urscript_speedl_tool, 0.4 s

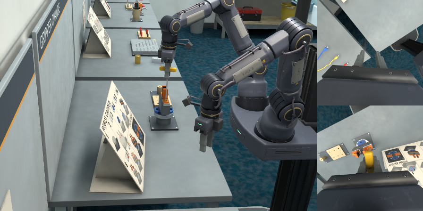R 69 646 1658, 0 100 0, -17 0 -99, 17. L 197 716 1182, 0 100 1, 59 -1 81, 32. Base. Camera 921, 2 43 90, 100 -5 0

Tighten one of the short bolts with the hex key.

speedl(in_tool([0.002, 0.000, 0.021, 0.00, 0.00, 0.00]), a=5) # right
rq_move(255) # right
speedl(in_tool([0.000, 0.000, 0.000, 0.00, 0.00, 0.00]), a=5) # left
rq_move(180) # left
set_base([0.000, 0.000, 0.000])
